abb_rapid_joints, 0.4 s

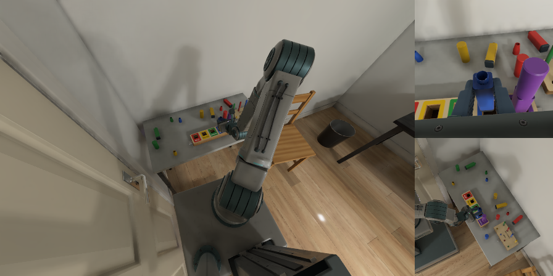R joints 44 43 14 140 -32 -56 -10, 517 -142 118, 86 7 -51, 7 -100 -1, 26. Torso joints 594. Base. Head -19 55. Camera -9 127 774, 54 -18 -82, -32 -95 0
MoveAbsJ [43.5,42.9,13.7,139.9,-32.2,-55.7,-9.8], vmax, fine, tool0;
g_MoveTo 25.6;
Set_torso [594.4];
Set_base [0.0,0.0,0.0];
Set_head [-18.9,55.4];

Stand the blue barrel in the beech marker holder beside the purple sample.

MoveAbsJ [43.8,44.7,13.1,139.0,-32.9,-56.4,-10.2], vmax, fine, tool0;
g_MoveTo 20.9;
